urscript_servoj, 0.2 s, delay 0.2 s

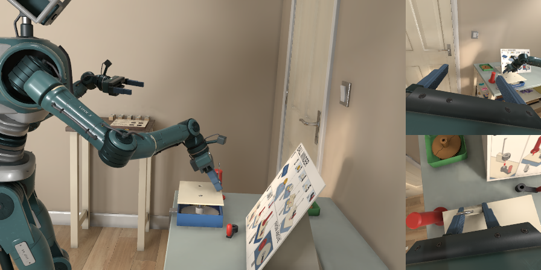R joints 50 29 -55 81 -151 76 57, 615 -218 895, 49 -13 -86, -27 -96 -1, 39. L joints -16 35 35 132 -88 49 -43, 421 307 1146, 83 -55 -7, -55 -82 -17, 110. Torso joints 460. Base. Camera 118 -1557 1363, 30 93 -21, 95 -30 5
servoj([0.8647, 0.5145, -0.9680, 1.4097, -2.6354, 1.3335, 0.9989]) # right
rq_move(164) # right
servoj([-0.2825, 0.6186, 0.6108, 2.2995, -1.5366, 0.8614, -0.7509]) # left
rq_move(0) # left
set_torso([0.460])
set_base([0.000, 0.000, 0.0000])

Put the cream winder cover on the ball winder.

servoj([0.8534, 0.5070, -0.9747, 1.3894, -2.6449, 1.3103, 1.0011]) # right
rq_move(194) # right
